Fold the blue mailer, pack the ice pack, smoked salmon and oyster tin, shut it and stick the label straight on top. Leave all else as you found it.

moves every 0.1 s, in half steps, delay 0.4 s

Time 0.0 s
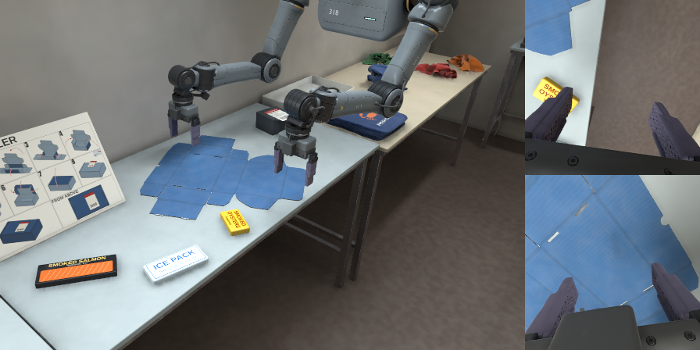C530 R444670596500600500421500561094e511622656 L532660522500600500579500439094e602619578

hold
R500496500 L500496500
R500482500e500482500 L500482500e500482500
R500466500e500464500 L500466500e500464500
R498454498e500456500 L498454500e500456500
R500448500e498458500 L500448500e498458500
R500452500e500460500 L500452500e498460500
R500460500e500460500 L500460500e500460500
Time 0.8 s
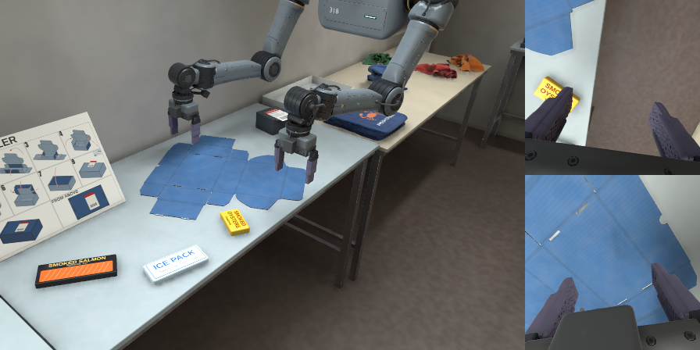C530 R444667596500600500421500561094e511621657 L532657522500600500579500439094e602617578

R500462500e500460500 L500462500e500460500
R500462500e500460500 L500464500e500460500
R500464500e500460500 L500466500e502460500
R500474500e502462500 L500474500e502462500
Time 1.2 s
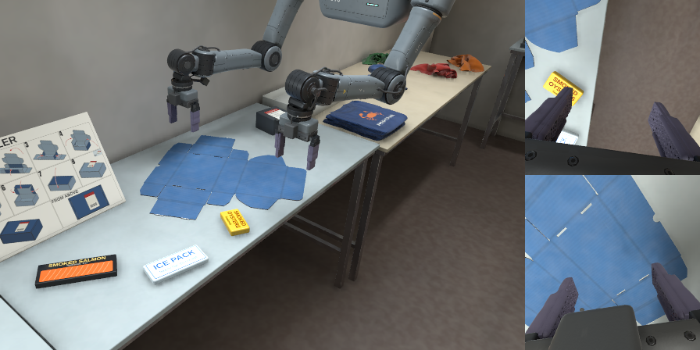C530 R444657596500600500421500561094e511611656 L532646522500600500579500439094e602608578

Re502478500 L500488500e502480500
hold
hold
hold
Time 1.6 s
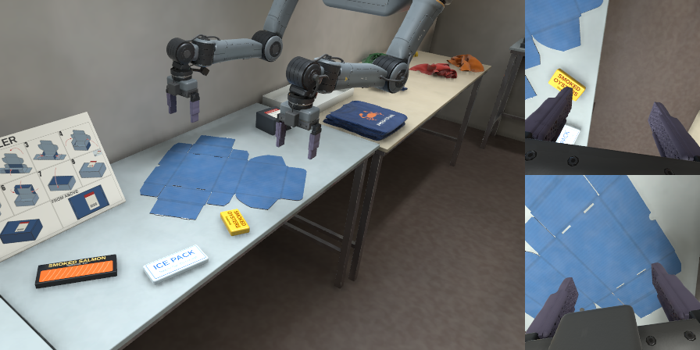C530 R443648596500600500421500561094e511602656 L532638522500600500579500439094e602599578

hold
R500498500
B506499503
B515498508
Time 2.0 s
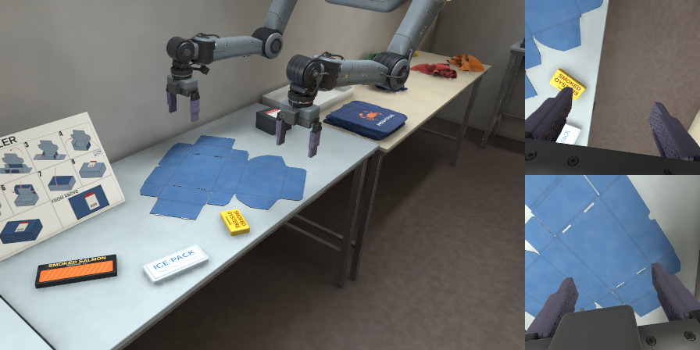C530 R444648596500600500421500561094e511600656 L532637522500600500579500439094e602596578

B526496513
B537495518
B546494523
B553494526
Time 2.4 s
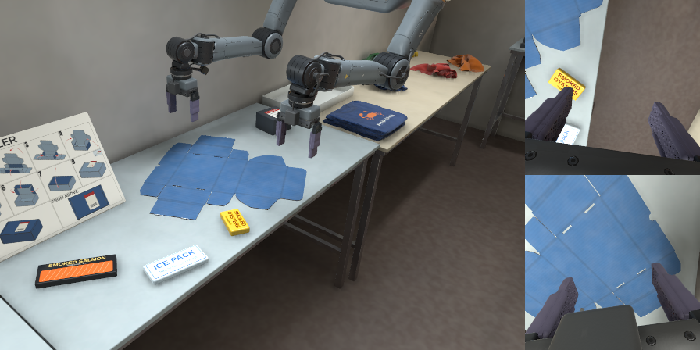C530 R443648594500600500421500561094e510600656 L532637521500600500579500439094e601596577

B558493529
B562493531
B564492532
B564492532
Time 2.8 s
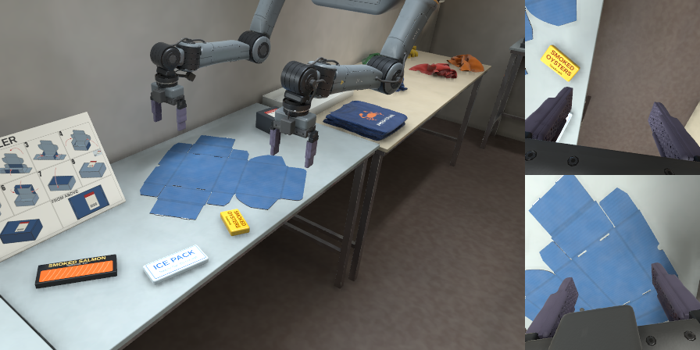C530 R434648572500600500417500556094e499600640 L527637505500600500583500444094e595596567

B562493532
B559493530
B554493527
B547494523
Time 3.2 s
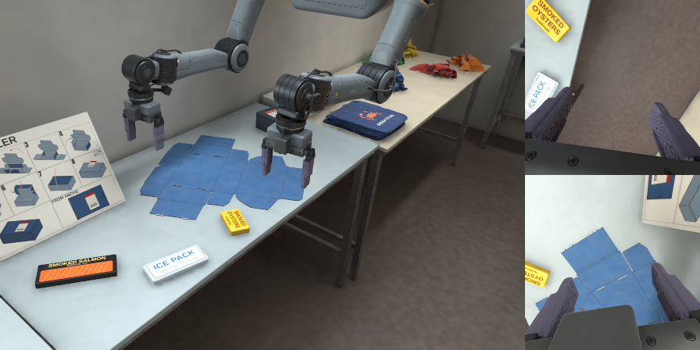C530 R423648537500600500412500548094e482600611 L522637478500600500588500452094e584596547

B539495519
B529497515
B519498510
B508499505
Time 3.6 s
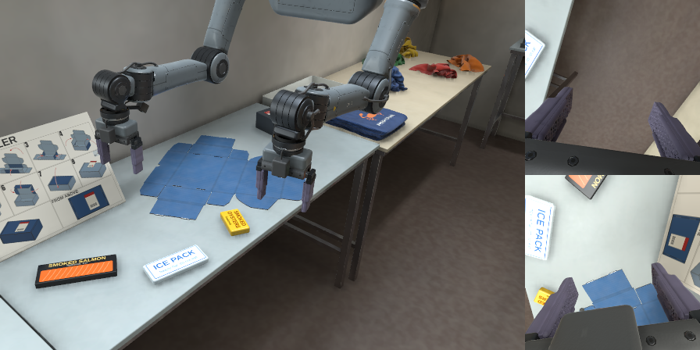C530 R416648503500600500408500540094e467600582 L520637454500600500592500460094e575596527

hold
hold
hold
hold
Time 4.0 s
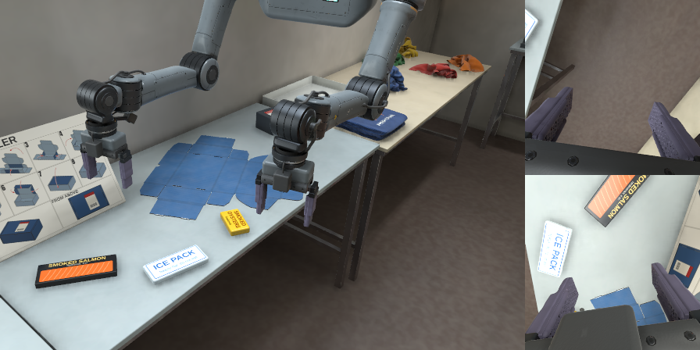C530 R414648487500600500407500536094e461600566 L520637442500600500593500464094e571596517

hold
hold
R532516497500492500487
R567532494500484500500
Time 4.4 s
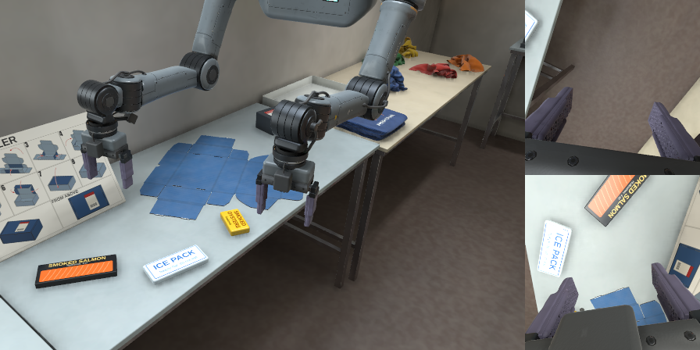C530 R414648488500600500407500536094e461600565 L520637443500600500593500464094e571596517

R595546499500478500500
R604552506500476500500
R609558514500474500500
R608560522500472500500
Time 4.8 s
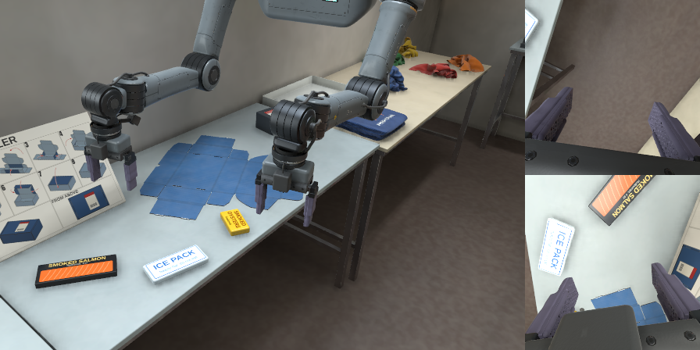C530 R419650487500600500405500532094e463600566 L520637443500600500593500464094e571596517

R608560530500472498500
R605558538500474498500
R600558546500474500500
R595560553500474500500
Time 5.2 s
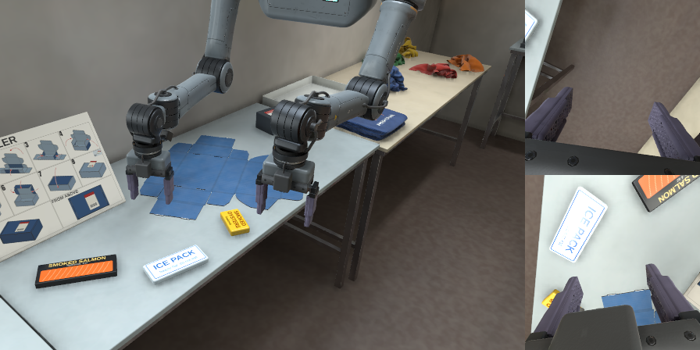C530 R442662490499600500401499513081e472605574 L520637443500600500593500464094e571596517

R591560561500474500500
R586558566500474498500
R579556574500474498500
R571552575500474500500
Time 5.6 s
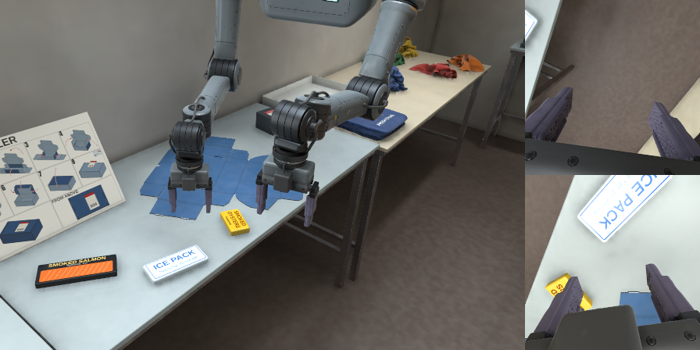C530 R465675499500600500400500492081e478608586 L520637443500600500593500464094e571596517

R554542565500480500500
R537530552500486498500
R519516528500492498500
hold
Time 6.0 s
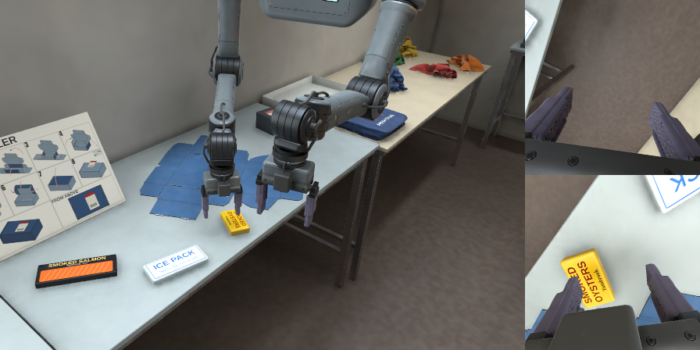C530 R484688515500600500404500472081e480609600 L520637443500600500593500464094e571596517

hold
R500500500500500500500
hold
R500502500
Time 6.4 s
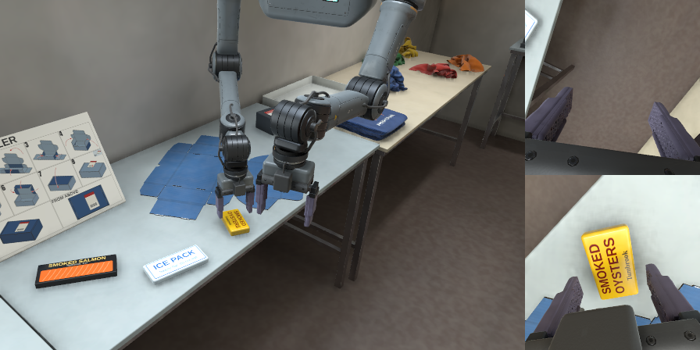C530 R491694524500600500407500463081e478608608 L520637443500600500593500464094e571596517

R501514492
R503528488500502500500
R503534490
R500534498
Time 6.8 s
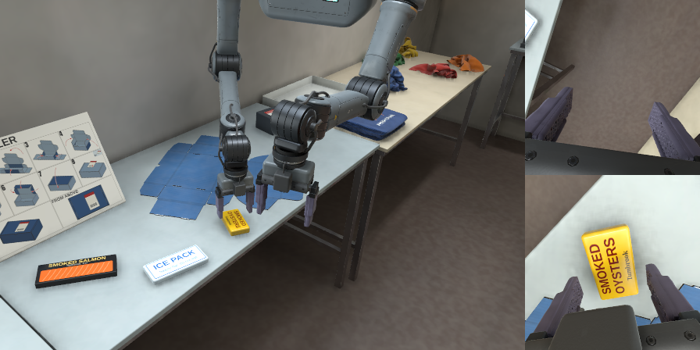C530 R491694524500600500407500463081e478608608 L520637443500600500593500464094e571596517

R500520500
hold
hold
R500500500500500500496
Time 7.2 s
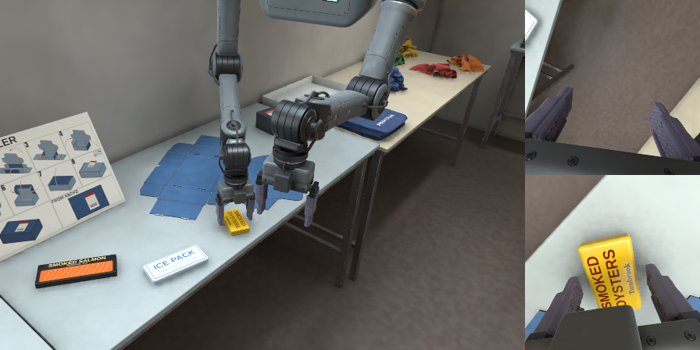C530 R491700522500600500407500464081e479608604 L520637443500600500593500464094e571596517

hold
hold
hold
hold
R500500500500500500496
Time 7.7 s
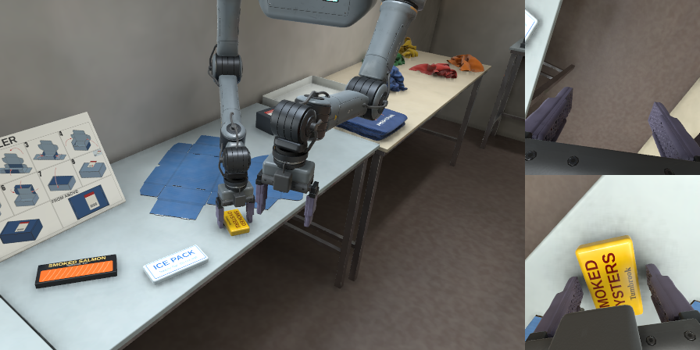C530 R491702522500600500407500464081e479608603 L520637443500600500593500464094e571596517

hold
R500500500500500500496
hold
R500500500500500500496
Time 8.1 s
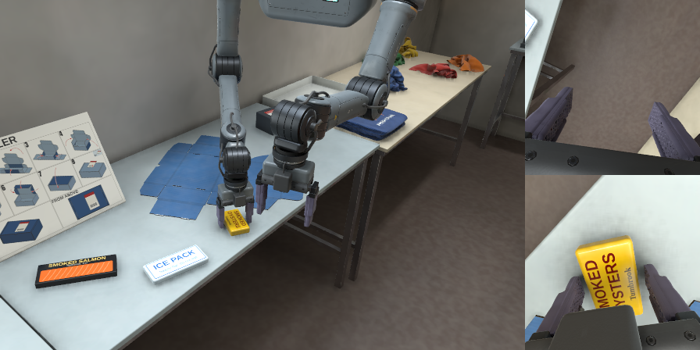C530 R491702522500600500407500464073e479608603 L520637443500600500593500464094e571596517

hold
R500500500500500500496
hold
R500500500500500500496
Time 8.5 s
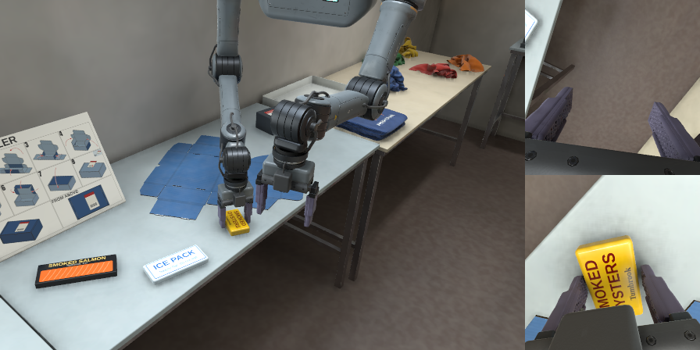C530 R491702522500600500407500464065e479608603 L520637443500600500593500464094e571596517

hold
hold
hold
R500500502500500500496
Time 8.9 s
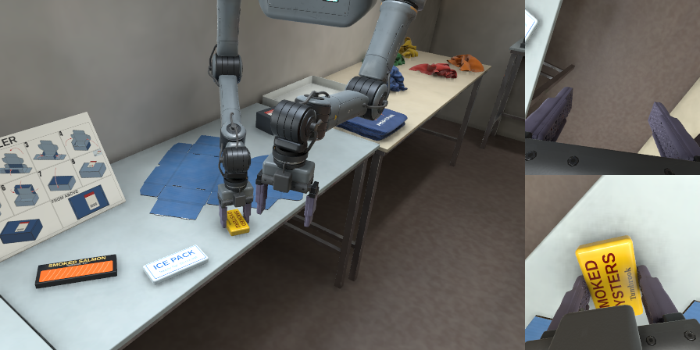C530 R491702522500600500407500464060e479608603 L520637443500600500593500464094e571596517

hold
R500500500
hold
R500494500
R496466498
R486438497500498500500
R457442492500494500500
R425460487500488500500
R407480481500486500500
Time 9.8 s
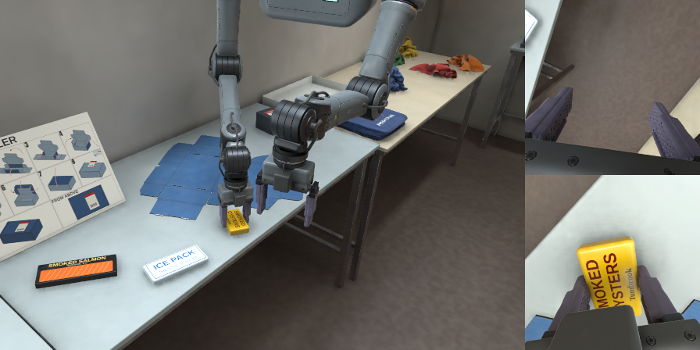C530 R491701522500600500407500464060e478608604 L520637443500600500593500464094e571596517

R401494481500486500500
R401500481500484500500
R399500480500484500500
R399498480500484500500
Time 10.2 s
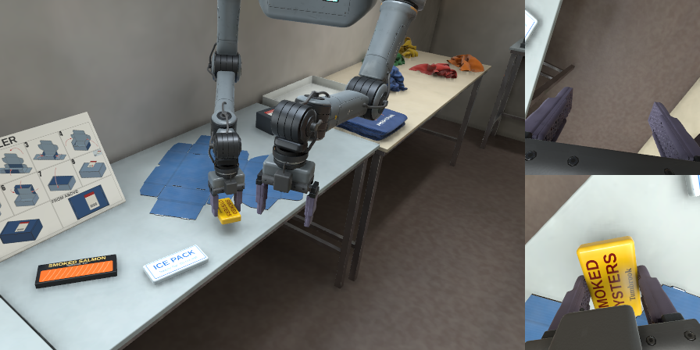C530 R482690520500600500409500459060e478608607 L520637443500600500593500464094e571596517

R399498480500484502500
R399498480500484502500
R399500482500486500500
R401504483500486500500
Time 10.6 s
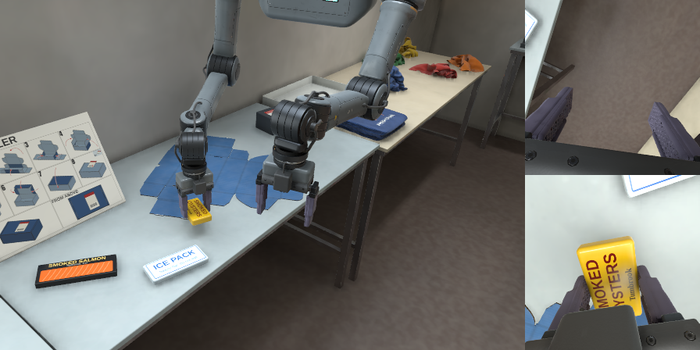C530 R460689516501600500414501449060e476608600 L520637443500600500593500464094e571596517

R409512483500486500500
R441534488500490500500
R476556494
R496552502
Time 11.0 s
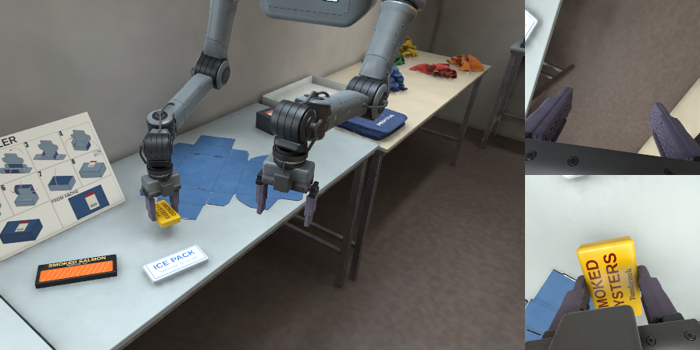C530 R438689511500600500421500439060e467607591 L520637443500600500593500464094e571596517

R500534502
R498516500
hold
hold
